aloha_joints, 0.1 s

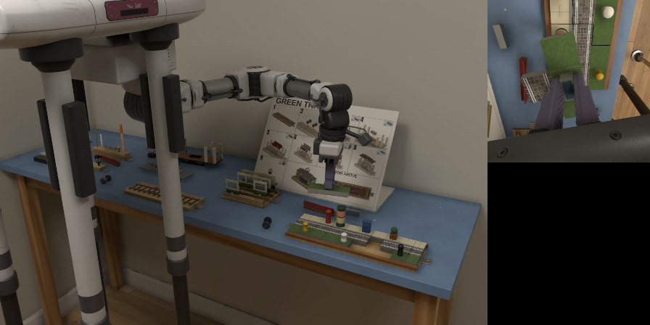R joints 14 90 86 109 -92 -94 -47, 411 -437 142, -1 2 -100, -97 -23 0, 13. Torso joints 681. Base. Camera -696 -858 655, 79 49 -36, 52 -86 -2
[0.245, 1.568, 1.507, 1.908, -1.604, -1.643, -0.815, 0.12, 0.681, 0.000, 0.000, 0.000]

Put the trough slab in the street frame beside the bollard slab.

[0.434, 1.567, 1.513, 1.716, -1.580, -1.634, -0.714, 0.00, 0.682, 0.000, 0.000, 0.000]
